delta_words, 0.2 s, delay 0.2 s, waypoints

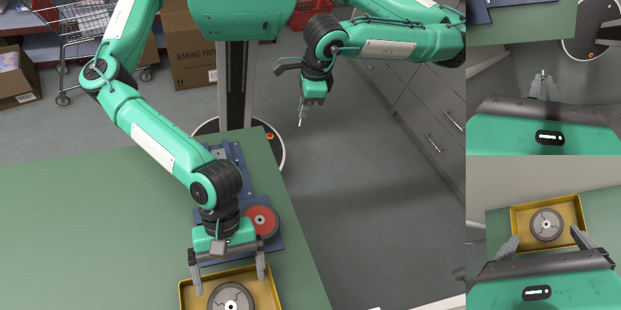R -1 580 127, 12 82 -56, -98 0 -21, 110. L 188 516 529, 0 100 1, 4 -1 100, 12. Base. Camera 673, 0 80 60, 100 -1 0

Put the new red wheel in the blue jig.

R right 25 up 18 away 91 tipaway 0 L left 1 cw 1 close 12 B500500500
